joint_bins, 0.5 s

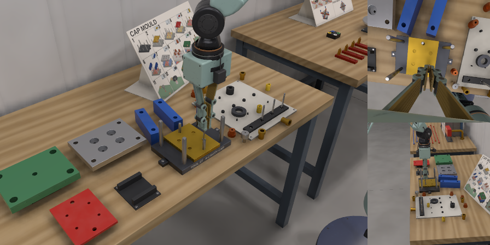R joints 49 33 108 0 39 41, 502 -545 97, 0 0 -100, -100 0 0, 4. Torso joints 56. Camera 1166 99 780, -53 -60 -60, -75 66 0

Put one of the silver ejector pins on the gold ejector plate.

128 129 129 128 126 128 0 128
